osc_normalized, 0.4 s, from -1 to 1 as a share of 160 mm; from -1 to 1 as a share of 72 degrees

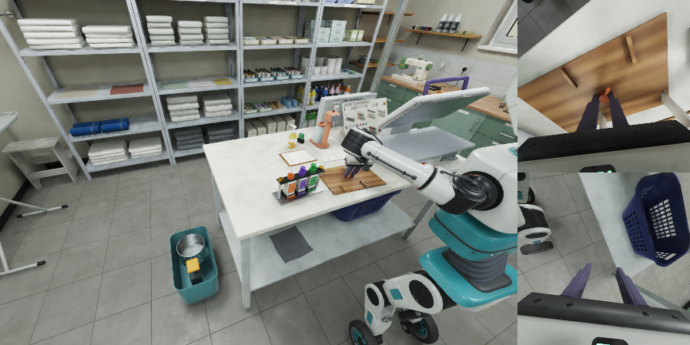R 258 -361 726, 36 7 -93, 86 -41 30, 60. L 544 174 876, 33 -8 -94, 24 97 0, 23. Base. Camera -244 915 1610, 76 -21 -61, -25 -97 3

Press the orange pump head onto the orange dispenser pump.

[0.000, 0.000, 0.000, 0.000, 0.000, 0.000, 0.07, -0.029, 0.176, 0.295, 0.000, 0.009, 0.072, 1.00, 0.000, 0.000, 0.000]
